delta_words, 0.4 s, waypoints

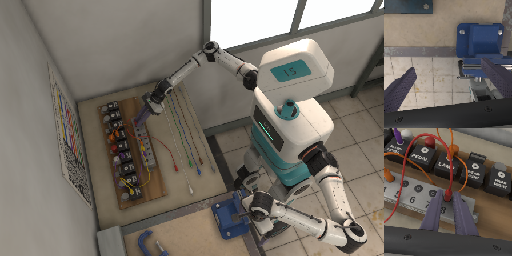R -327 1506 990, -62 70 -36, -50 0 86, 21. L 197 1296 369, 0 100 0, -45 0 89, 128. Base. Camera 1576, -2 85 53, 100 2 0

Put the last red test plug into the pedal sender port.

R right 28 up 73 away 10 tipnear 3 cw 5 tipright 7 B500500500
